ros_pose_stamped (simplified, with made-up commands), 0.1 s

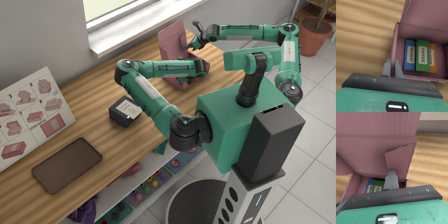R 729 -120 128, 55 42 -72, 61 -79 1, 0. L 560 3 57, 55 19 -82, 33 -94 0, 9. Base. Camera -606 701 1293, 59 -33 -74, -43 -90 5
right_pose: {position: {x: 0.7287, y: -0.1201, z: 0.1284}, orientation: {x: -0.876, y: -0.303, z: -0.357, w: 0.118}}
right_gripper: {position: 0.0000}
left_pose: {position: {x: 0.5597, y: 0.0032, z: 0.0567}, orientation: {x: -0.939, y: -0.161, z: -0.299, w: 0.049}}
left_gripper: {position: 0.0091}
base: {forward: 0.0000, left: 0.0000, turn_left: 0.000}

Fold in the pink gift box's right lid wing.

right_pose: {position: {x: 0.6989, y: -0.1544, z: 0.1394}, orientation: {x: -0.875, y: -0.303, z: -0.357, w: 0.119}}
right_gripper: {position: 0.0003}
left_pose: {position: {x: 0.5591, y: 0.0028, z: 0.0572}, orientation: {x: -0.940, y: -0.156, z: -0.299, w: 0.048}}
left_gripper: {position: 0.0000}
